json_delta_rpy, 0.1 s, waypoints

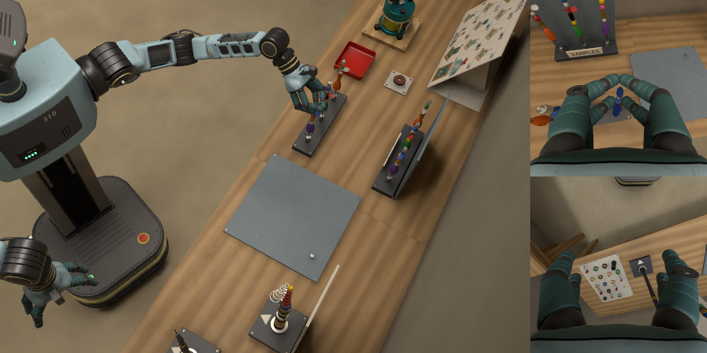R 500 -172 1132, 0 0 -100, 0 100 0, 112, tips 19 -66 131, 19 66 131, -19 66 131, -19 -66 131. L 440 653 994, 76 12 -64, 16 -99 0, 0, tips 19 8 130, 19 -6 130, -19 -12 131, -19 11 131. Base. Camera 966 -86 2239, -32 34 -88, 66 75 5

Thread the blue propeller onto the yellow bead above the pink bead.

{"right": {"position": {"x": 0.1, "y": -0.8, "z": -0.1}, "rotation": {"roll": 0.1, "pitch": -0.1, "yaw": 0.0}}, "left": {"position": {"x": 0.2, "y": -0.6, "z": 0.6}, "grip": 0.19, "thumb": {"thumb_x": 0.0, "thumb_y": 11.0, "thumb_z": 1.0}, "index": {"index_x": 0.0, "index_y": -13.0, "index_z": 1.0}, "middle": {"middle_x": 0.0, "middle_y": -7.0, "middle_z": 0.0}, "ring": {"ring_x": 0.0, "ring_y": 7.9, "ring_z": 0.1}}}
